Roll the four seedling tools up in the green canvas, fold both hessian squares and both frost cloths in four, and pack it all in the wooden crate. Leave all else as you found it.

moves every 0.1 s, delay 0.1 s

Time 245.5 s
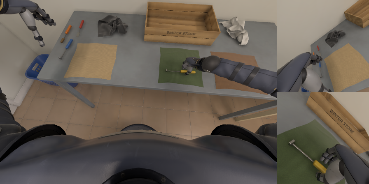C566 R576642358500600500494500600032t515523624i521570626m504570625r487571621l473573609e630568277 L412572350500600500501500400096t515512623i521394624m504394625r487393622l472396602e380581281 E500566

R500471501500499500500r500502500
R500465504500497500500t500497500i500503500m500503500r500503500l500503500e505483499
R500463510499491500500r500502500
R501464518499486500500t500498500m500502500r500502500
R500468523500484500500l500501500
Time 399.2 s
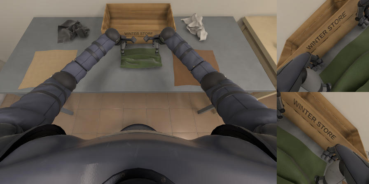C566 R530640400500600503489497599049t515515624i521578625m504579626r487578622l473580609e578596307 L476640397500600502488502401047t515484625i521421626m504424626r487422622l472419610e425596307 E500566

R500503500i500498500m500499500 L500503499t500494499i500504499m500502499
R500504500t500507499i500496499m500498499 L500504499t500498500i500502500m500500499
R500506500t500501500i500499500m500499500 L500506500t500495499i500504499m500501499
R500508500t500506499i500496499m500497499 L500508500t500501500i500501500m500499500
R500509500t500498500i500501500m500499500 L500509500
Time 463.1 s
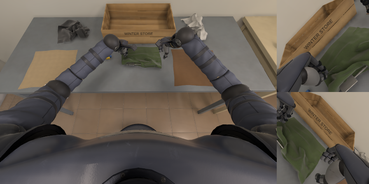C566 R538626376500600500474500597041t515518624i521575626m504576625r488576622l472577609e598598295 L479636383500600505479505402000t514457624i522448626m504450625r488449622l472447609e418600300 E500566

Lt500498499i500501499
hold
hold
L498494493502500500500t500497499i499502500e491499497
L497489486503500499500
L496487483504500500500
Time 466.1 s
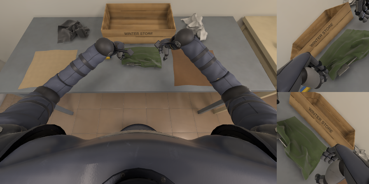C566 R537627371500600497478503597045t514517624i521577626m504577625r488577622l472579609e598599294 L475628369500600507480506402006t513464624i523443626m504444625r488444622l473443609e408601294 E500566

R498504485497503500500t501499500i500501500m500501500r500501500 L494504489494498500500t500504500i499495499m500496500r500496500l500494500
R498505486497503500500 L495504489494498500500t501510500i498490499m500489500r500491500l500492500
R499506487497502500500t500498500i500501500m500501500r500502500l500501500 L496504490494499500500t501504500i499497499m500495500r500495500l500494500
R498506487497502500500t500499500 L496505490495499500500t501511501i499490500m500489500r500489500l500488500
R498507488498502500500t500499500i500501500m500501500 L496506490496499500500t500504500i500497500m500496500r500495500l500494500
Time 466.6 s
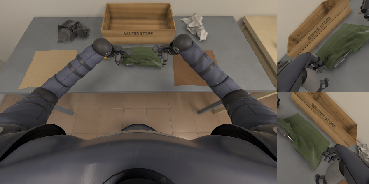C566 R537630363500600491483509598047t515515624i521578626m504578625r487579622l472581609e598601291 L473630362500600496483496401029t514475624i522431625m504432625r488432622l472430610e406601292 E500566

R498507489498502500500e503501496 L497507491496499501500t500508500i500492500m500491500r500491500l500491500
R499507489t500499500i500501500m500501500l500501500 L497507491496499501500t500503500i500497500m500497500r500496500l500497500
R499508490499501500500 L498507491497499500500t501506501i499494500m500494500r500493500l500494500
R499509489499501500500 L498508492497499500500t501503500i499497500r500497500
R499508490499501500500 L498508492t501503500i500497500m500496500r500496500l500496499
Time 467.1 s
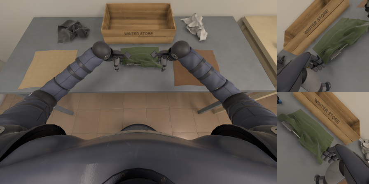C566 R536634357500599489486511598049t515515624i521579626m504579625r487579622l472582609e600603288 L471634357500599489485489402046t515484625i521423626m504423625r488422622l472420610e405602290 E500566

R500509491 L498508491499500500500
R500509492 L499509492i500499500
R500510492 L500509493
R499511493 L500510493
R500510494 L500510495
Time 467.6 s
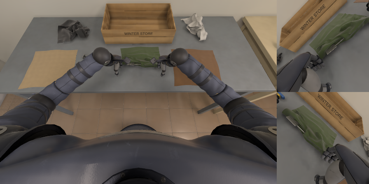C566 R536640353500599488486511598049t515515624i521579626m504579625r487579622l472582609e601605284 L471640353500599488485488402049t515485624i521421626m504421625r488420622l472418609e404604286 E500566

R500509496 L500509496
R500507498 L500507497
hold
R500501499 L500501500
hold
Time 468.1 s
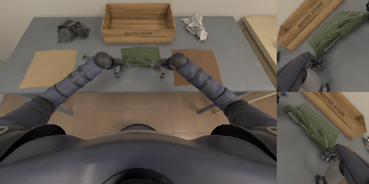C566 R536643351500599488486511598049t515515624i521579626m504579625r487579622l472582609e601606282 L471643352500599488485489402049t515485624i521421626m504421625r488420622l472418609e404605284 E500566

hold
R500501500 L500501500
R500503500 L500503500
R500504500 L500504500
R500504500 L500504499
hold
L500502499499500500500
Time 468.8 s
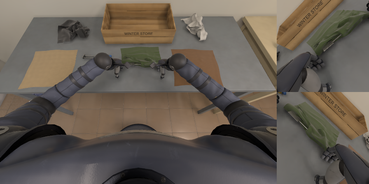C566 R536644352499599489486511598049t515515624i521578625m504579625r487579622l472582609e601606282 L471644352500599489485489402049t515485624i521421626m504421625r488420622l472418609e404605284 E500566

R500502500499500499500 L500502500
hold
Ri500501500
R500502499500500500500 L500502500500500500500
R500503499503500500500 L500503499503500500500
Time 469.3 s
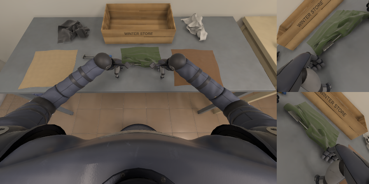C566 R536644352500599489486511598049t515515624i521579625m504579625r487579622l472582609e601606282 L471644352500599489486489402049t515485624i521421625m504421625r488420622l472418609e404605284 E500566

R500504499506500500500 L500504498506500500500m500499500e495500494
R500504498507500500500 L500504498507500500500i501499500
R500504499506500500500i501502500 L500504499507500500500
R500503500504500500500
R500503500 Li500498500
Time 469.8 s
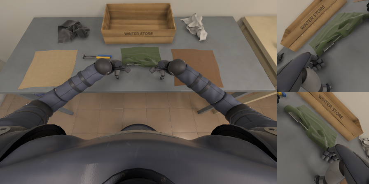C566 R535645352500600500486500599049t515515624i521579625m504579625r487579622l472582609e603607278 L471645352500600500486500401049t515485624i521421625m504421625r488420622l472418609e401606280 E500566

Li500499500
Ri499500500
Ri499499500 L500502500501500500500i499500500
R501502500503500499500 L500502499503500500500
R501501499507500499500 L499501499506500500500
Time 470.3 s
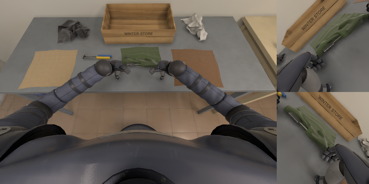C566 R535645352500600501486499599050t515514624i521579625m504579625r487579622l472582609e602607278 L471645352500600501486501401050t515486624i521421625m504420625r488420622l472418609e401606280 E500566

R501501498508500500500 L499501499508500500500
R500501499508500500500 L500501499508500500500t499500500
R500502500 L500502499
Rt500501501
L499503501501500501500
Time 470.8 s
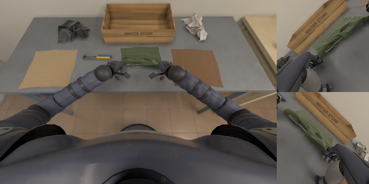C566 R535644351500599512486488598050t515514624i521579625m504579625r487579622l472582609e604608274 L471644352501599512486512402050t515486624i521421625m504420625r488420622l472418609e400607277 E500566

hold
hold
R501497501499501500500t500502500 L498496501498501500500t500499500r500501500
R500490502497502500500t500501499r500499500l500498500 L495489502495503500500r500502500l500501500
R498482504496502500500t500505499i500497500m500499500 L493481505494505500500t500495500i500503500m500501500
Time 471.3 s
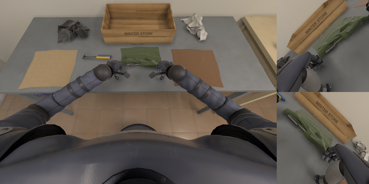C566 R535642351500600509488491599048t515516625i521579625m504579625r487579622l472581609e603608275 L470642351500600508483508402050t515485624i521421625m504420625r488421622l472419609e399606278 E500566

R496478505495502500500t501510499i500494500m500497500r500497500l500497500 L491478505494506500500t501491500i500505500m500503500r500502500l500502500
R494482507494503500500t500501500i500499500m500499500 L490479506495506500500t500499500i500501500m500501500
R492488511493503500500t500505500i500497500m500497500r500496500l501496500e486496523 L491482508496507500500t500495500i500503500m500503500r500502500l501502500
R486493523493504500500t499499500m500497500e478495529 L489486511498508500500t499502500i501500500m500502500
R481496535493504500500t500502500i500498500m500499500r500496500l500496500 L488489513500508500500i501501500m500502500l500502500
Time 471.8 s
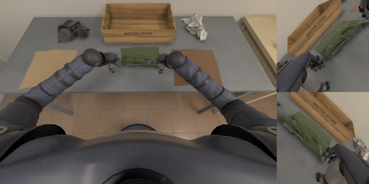C566 R532634356500600499492501600038t515522624i521575625m504576625r488575622l472577609e598607284 L465632355500600500472500404040t515479624i521425625m504423625r488423622l472421609e395599283 E500566

R478497542494504500500t500508499i500496500m500498500 L488492514500507500500t500502500m500501500
R477498543495503500500t500502500m500495500r500496500l500497500 L489494514500507500500m500499500r500501500
R478499542496503500500 L490495514500507500500t500495500i499503500m500501500
R481499539497503500500t500499500m500501500 L492495513500506500500t500500501i499500500m500500501
R488501525498502500500t500506499i500497500m500501500 L495497511t500501500i499500500m500501500
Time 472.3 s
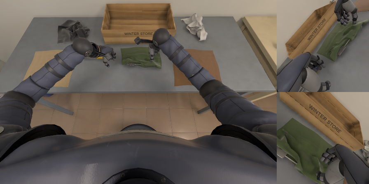C566 R519633380500599486500514599030t515525624i521570625m504571625r488570622l473572609e574600305 L459628363500600500458500409038t515479625i521426625m504425625r488425622l472423609e391592286 E500566

R495504511t500502500i500499500m500499500 L498499507500501500500t500502500i500499500m500501500
R500509503t501506499i500496499m500496499 L500499505
R501514500t500496501i500501500m500498500 L500499504
R500518500 L500500503
R499518500 L500501502
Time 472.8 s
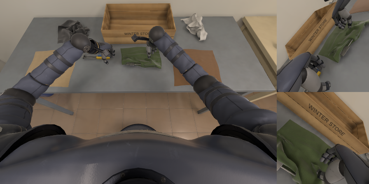C566 R518638383500599486500514599026t515528624i521568625m504570625r488570622l473572609e571600306 L458628366500600500457500410040t515481625i521425625m504426625r488425622l472423609e392592287 E500566

R500515500 L500501501
R501511500 L501500501
R501506500
Rt500499500
hold
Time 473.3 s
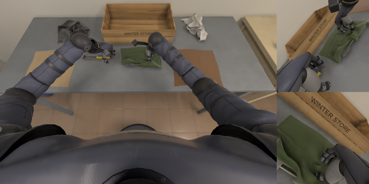C566 R518644383500599486500514599030t515525624i521569625m504570625r488570622l473572609e571602304 L458628367500600500457500410040t515481625i521425625m504426625r488425622l472423609e392592288 E500566

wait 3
R500500499t500502500i500499500r500495500l500494500
R500500498501500500500t501508499i500497500m500498500
R500500497t501513497i500494499m500497499
Rt501513496i500493498m500496499r500498500l500498500
R500501498501500500500t500510497i500494498m500496499r500497500l500498500
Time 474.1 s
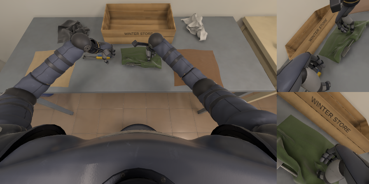C566 R518644382500599487500513599016t516534622i521564625m504568625r488565622l472567609e572602304 L458628367500600500457500410040t515481625i521425625m504426625r488425622l472423609e392592288 E500566

R500501498t500505499l500498500
R500501498i500498500m500498500
R500500498501500500500t500501500i500498500m500498500r500498500l500498500
R500500497t500502500m500498500l500498500
Ri500498500m500498500r500498500l500498500
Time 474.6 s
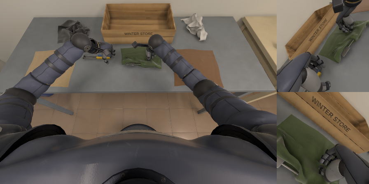C566 R518644381500599489500511599004t516541621i521559623m504563624r488561622l472564609e572603302 L458628367500600500457500410040t515481625i521425625m504426625r488425622l472423609e392592288 E500566

R500501498501500500500t500502500i500498500m500498500r500498500l500498500
R500501498t500502500i500498500m500498500l500498500
Rt500502500i500498500m500498500r500498500l500498500
Rt500503499i500498500m500498500r500498500l500498500
Rt500503499i500497500m500498500r500498500l500498500
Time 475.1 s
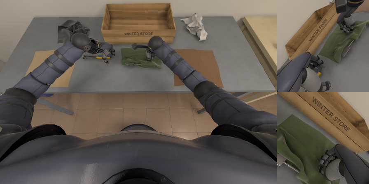C566 R518645380500599490500510599000t516544621i521557624m504559624r488558622l472559609e573604302 L458628367500600500457500410040t515481625i521425625m504426625r488425622l472423609e392592288 E500566

Rt500503499m500498500r500498500
Rt500503499i500497499l500498500
Rt500504499i500496499m500498500r500498500
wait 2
Rt501505499i500496499m500498500r500499500l500499500
Rl500498500
R500497499501500500500i499495498r500498500
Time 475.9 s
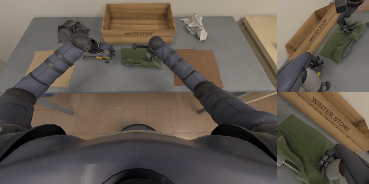C566 R518645380500599490500510599000t516545621i521556624m504557624r488555622l472557609e573604302 L458628367500600500457500410040t515481625i521425625m504426625r488425622l472423609e392592288 E500566

R500492497503500500500t500506498i499494498m500498499l501498500
R500489495504500500500e508500499
R500488495504500500500
R500488496504500500500r500499500
R500488496505500500500i500494498
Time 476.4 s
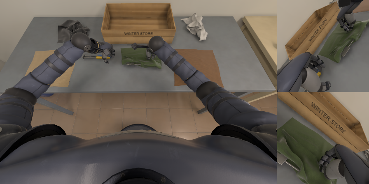C566 R518639379500600496500504600000t515545622i521556625m504556624r488553622l473554609e576604301 L458628367500600500457500410040t515481625i521425625m504426625r488425622l472423609e392592288 E500566

R500491497
R500496498501500500500
hold
hold
hold
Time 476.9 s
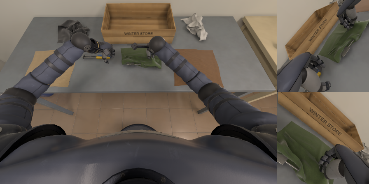C566 R518636378500600500501500600000t515545622i521556625m504556624r488552622l473554609e577604300 L458628367500600500457500410040t515481625i521425625m504426625r488425622l472423609e392592288 E500566

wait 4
R500498499
R499493495503500500500
R499487490505500500500
R499487486506500500500
R499489485506500500500
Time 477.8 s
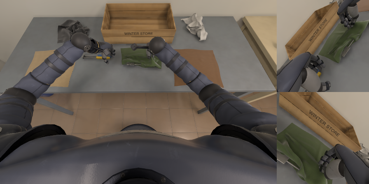C566 R517632375500600505501495600000t515545622i521556625m504556624r488552622l473554609e580605298 L458628367500600500457500410040t515481625i521425625m504426625r488425622l472423609e392592288 E500566

R499493483506500499500
R499495482506500499500
R499497481506500500500
R499498480506500500500
R499499477506500500500
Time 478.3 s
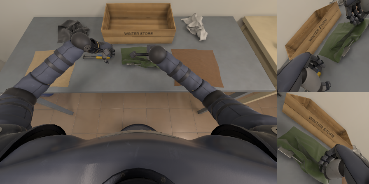C566 R517629367500599516501484599000t515545622i521556625m504556624r488552622l473554609e583608293 L458628367500600500457500410040t515481625i521425625m504426625r488425622l472423609e392592288 E500566

R499500478506500500500e509505487
R499500487
R500500496501500500500
L500500500
hold
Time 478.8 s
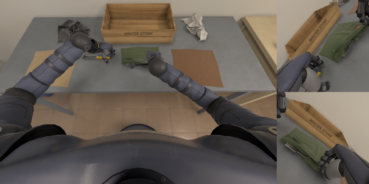C566 R517629359500597524501476597000t515545622i521556625m504556624r488552622l473554609e586611287 L458628367500600500457500410040t515481625i521425625m504426625r488425622l472423609e392592288 E500566

hold
hold
hold
R499501494
R498502486499500500500
R498504480497500500500
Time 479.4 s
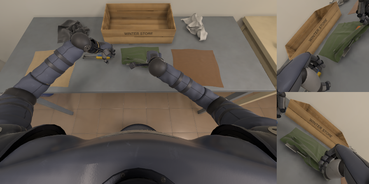C566 R516629358500597524501476597000t515545622i521556625m504556624r488552622l473554609e586611287 L458628367500600500457500410040t515481625i521425625m504426625r488425622l472423609e392592288 E500566

R497506476496500500500
R498509476495500500500
R499511478494500500500
R499513480493500500500
R500514483493500500500
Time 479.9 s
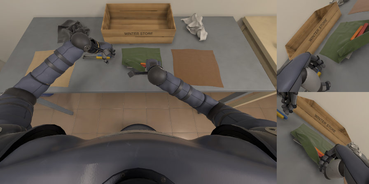C566 R515634344500599515501485599000t515545622i521556625m504556624r488552622l473554609e586615281 L458628367500600500457500410040t515481625i521425625m504426625r488425622l472423609e392592288 E500566

R500512488494500500500e502501496
R500509492495500500500
R500505496
hold
hold
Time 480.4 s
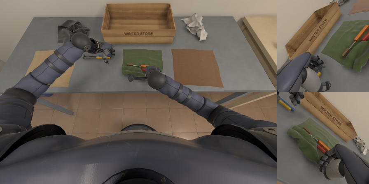C566 R515639339500600507501493600000t515545622i521556625m504556624r488552622l473554609e587615279 L458628367500600500457500410040t515481625i521425625m504426625r488425622l472423609e392592288 E500566

hold
hold
R500504497498500500500
R500508495496500500500
R500510494496500500500
R501510494496500500500
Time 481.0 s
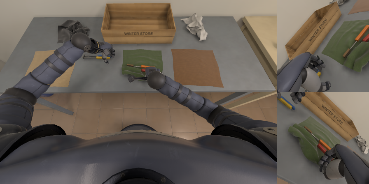C566 R515641337500600503501497600000t515545622i521556625m504556624r488552622l473554609e587616278 L458628367500600500457500410040t515481625i521425625m504426625r488425622l472423609e392592288 E500566

R500506496
hold
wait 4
Rt501504498i500495498r500501500
Rt500496500i500501499m500503500r500506500l499506500
Rt500486502i500508500m500508501r500511500l499510500
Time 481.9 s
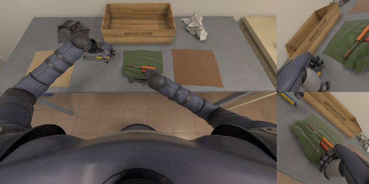C566 R515643336500600500501500600000t515545622i521556624m504556624r488553622l473555609e587616277 L458628367500600500457500410040t515481625i521425625m504426625r488425622l472423609e392592288 E500566

Rt500483503i500510501m500510501r500509499l500511500
Rt500487502i500509501r500509500l500508500
Ri500504501l500505500
Rr500503500
hold
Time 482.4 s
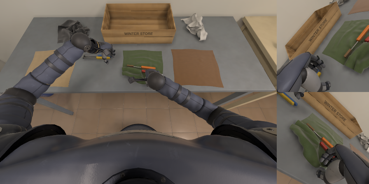C566 R515643336500600500501500600024t515528624i521567626m504566625r488567622l472568609e587616277 L458628367500600500457500410040t515481625i521425625m504426625r488425622l472423609e392592288 E500566

hold
hold
R501489498 L503501497500501499500
R501479498 L507503494500501498500
R501478503500501501500 L515504490500501497500
R502481510499502502500 L523506486500502496500
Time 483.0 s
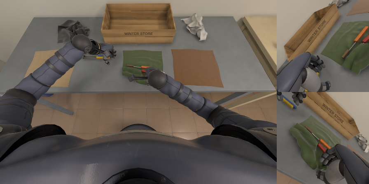C566 R516636336499600501501499600024t515527624i521566626m504567625r488567621l472569609e586615280 L462629364503600500456501410040t515481625i521425625m504426625r488425622l472423609e393594287 E500566

R504487524499505504500e497494514 L529507483500502495500
R505494536500508506500 L533509481500501495500
R503501536500508505500 L530511483500501496500
R500506530500506502500 L525512485500502497500
R498508524500505501500 L519510488
